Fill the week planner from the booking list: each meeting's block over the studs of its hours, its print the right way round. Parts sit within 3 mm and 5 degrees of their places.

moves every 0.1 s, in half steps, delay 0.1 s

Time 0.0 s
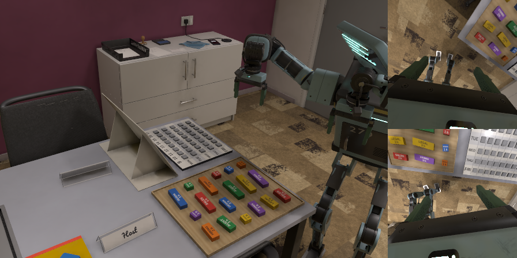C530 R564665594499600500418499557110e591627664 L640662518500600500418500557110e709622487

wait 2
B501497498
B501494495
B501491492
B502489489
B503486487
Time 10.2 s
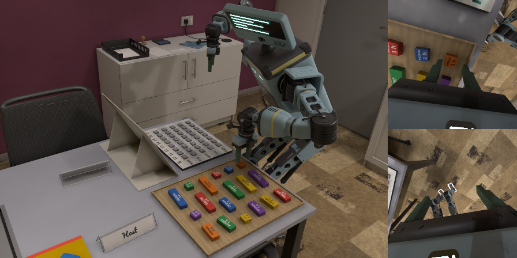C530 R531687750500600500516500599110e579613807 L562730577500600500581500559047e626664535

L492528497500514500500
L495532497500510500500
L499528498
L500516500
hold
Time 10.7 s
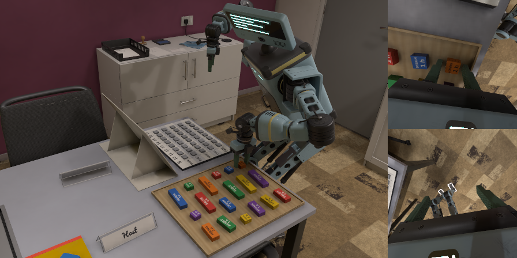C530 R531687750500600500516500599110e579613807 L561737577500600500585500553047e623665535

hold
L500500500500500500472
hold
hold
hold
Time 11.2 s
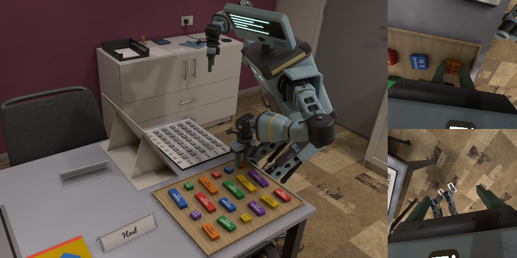C530 R531687750500600500516500599110e579613807 L561737577500600500585500553030e623665535

L498496501
L498482501
L498466501
L491456514
L481454530500498500500
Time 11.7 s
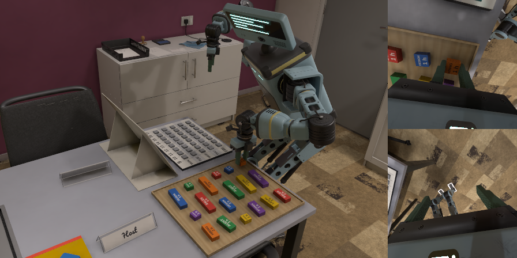C530 R531687750500600500516500599110e579613807 L560731578500600500585500553030e623664535

L466466553e433492502
L455480571500498500500e403488510
L449492579500496500500e389494519
L449498581
L452502582502498499500
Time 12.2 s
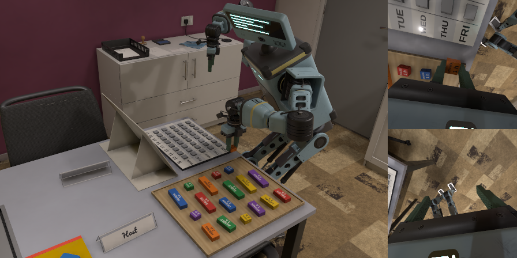C530 R531687750500600500516500599110e578613807 L548726597500600499583500555030e598663539

L450502580
L455506573501498502500
L463510564
L474516544501498502500
L484520524
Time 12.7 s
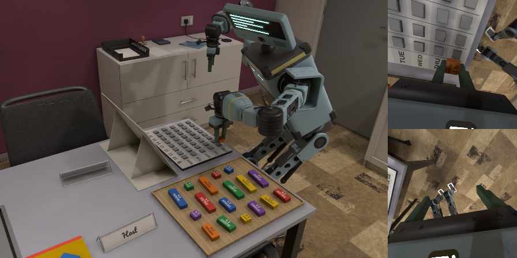C530 R531687750500600500516500599110e579613807 L538727614500600500583500556030e579665547

L494514511
hold
hold
L505500503e498492501
L509502508
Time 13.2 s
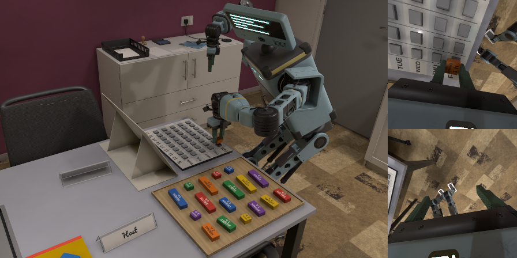C530 R531687750500600500516500599110e579613807 L537730616500600500582500557030e575666550

L508512506
L505522503
L501520502
L500516500500498500500
L500516500
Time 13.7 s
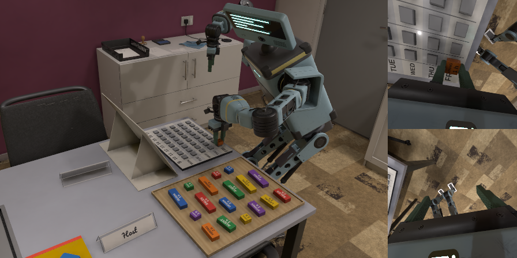C530 R531687750500600500516500599110e578613807 L538734618500600500582500557030e574667550

L500516500
hold
hold
L500504500500500500510
L500504500500500500507
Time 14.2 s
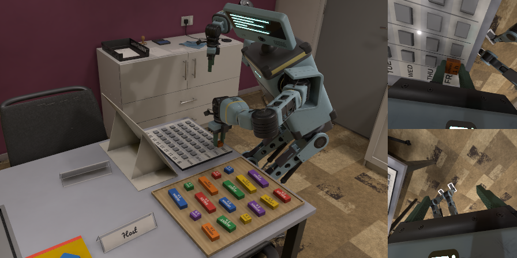C530 R531687750500600500516500599110e578613807 L538736618500600500582500558030e574669551

hold
hold
L500496500
L500480500
L502464496
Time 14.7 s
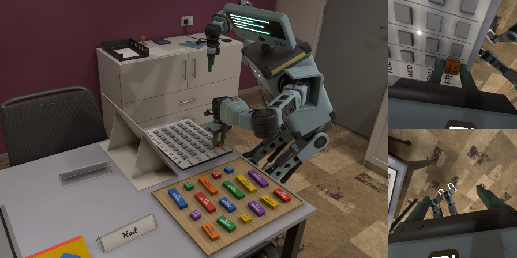C530 R531687750500600500516500599110e578613807 L538736618500600500582500558037e574669551

L510458481500502500500
L523460462500502500511
L536472437500502500500
L547486420500504500500
L552496413e606492458
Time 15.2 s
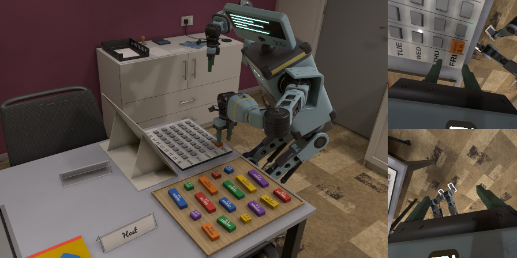C530 R531687750500600500516500599110e578613807 L544726607500600500583500556048e584664544

L553498414499502498500e609488464
L551500416499502498500
L550500414499504498500
L552498413
L552500413500502500500
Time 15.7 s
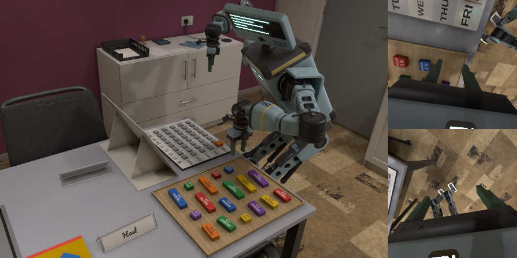C530 R531687750500600500516500599110e579613807 L560726581500600500585500553048e621663535

L553500412500502500500
L553502414499502498500
L550504420499502498500
L542508426500502500500
L532516446500502500500e549504513
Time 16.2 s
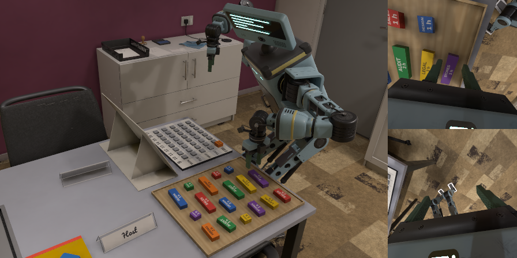C530 R531687750500600500516500599110e579613807 L572727560500600500586500552048e644662538

L523522462
L510514481
L505506493
hold
hold
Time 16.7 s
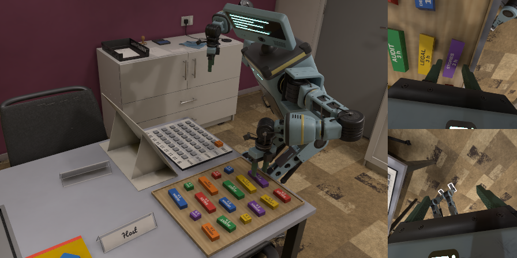C530 R531687750500600500516500599110e579613807 L576730553500600500586500551048e652663540

L498516501500506500500
L497530500500510500500
L497534500
L500528500500502500500
L500516500
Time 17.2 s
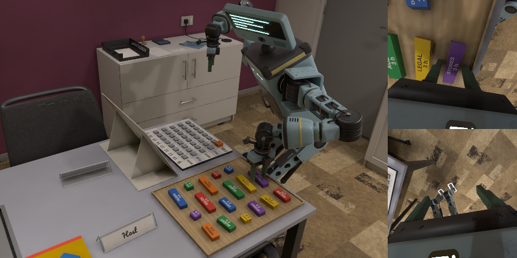C530 R531687750500600500516500599110e579613807 L576736553500600500588500547048e650662540

hold
L500500500
L500500500500500500472
hold
hold
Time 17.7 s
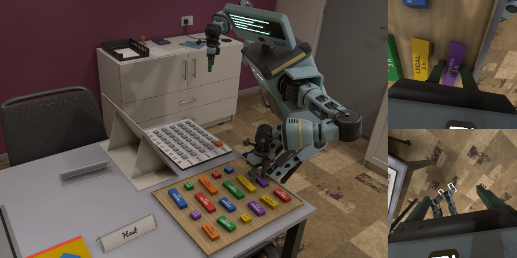C530 R531687750500600500516500599110e579613807 L576737553500600500588500547034e649662540

hold
L500496500
L500480500
L497462503
L485452516
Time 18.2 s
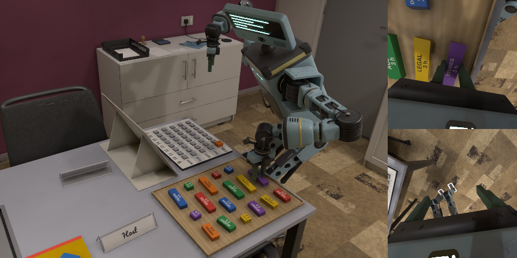C530 R531687750500600500516500599110e579613807 L576734553500600500588500547030e650662540

L469452532500498500500
L450466552
L433482569500496500500
L426494577
L425500578500498500500
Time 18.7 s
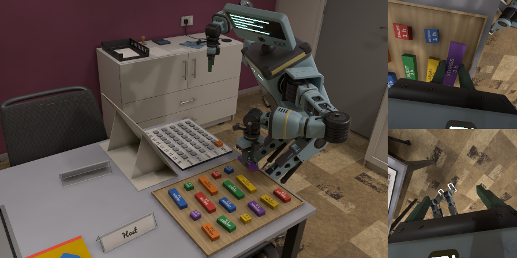C530 R531687750500600500516500599110e579613807 L563725566500600500587500549030e637662536

L425502578500498500500e383498496
L425500576500496500500e380494509
L425498576e387498516
L426502577501498502500e386498527
L426502577501498502500e390496535
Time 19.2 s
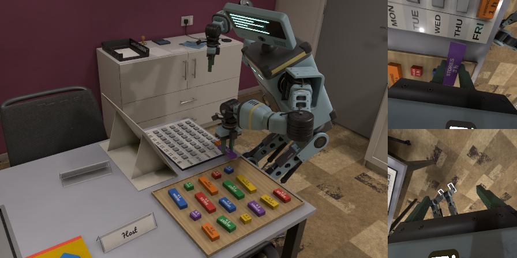C530 R531687750500600500516500599110e578613807 L541725590501600500586500551030e598662539

Re502500499 L426498577e396502542
L425498578501498502500e402502548
L425502578501496502500
L428502576
L426500577498498501500
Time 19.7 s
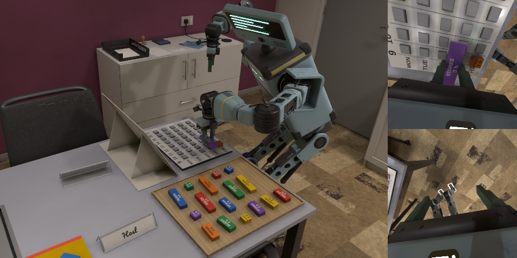C530 R531687750500600500516500599110e579613807 L520725611501600500585499553030e571663553

L426500577498496501500
L426500577e429500577
L426500577501498502500e436498579
L428502576501498502500e442502585
L434506568
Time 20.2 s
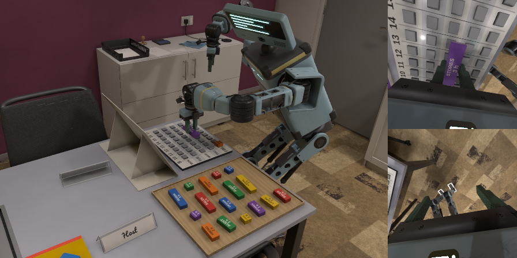C530 R531687750500600500516500599110e579613807 L502725630501600500583499556030e554664570

L442510558500498503500
L460518540
L477520522
L488514508500498500500
hold
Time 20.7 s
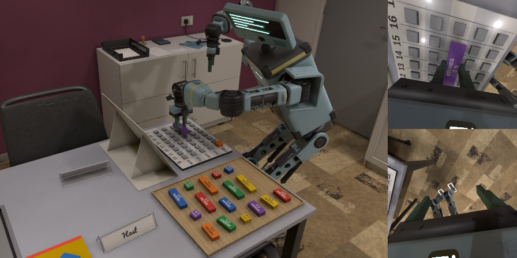C530 R531687750500600500516500599110e578613807 L491729642500600500582500557030e545667588

hold
L500500500
L500502500
L502512499
L502520499500502500500
L502520499
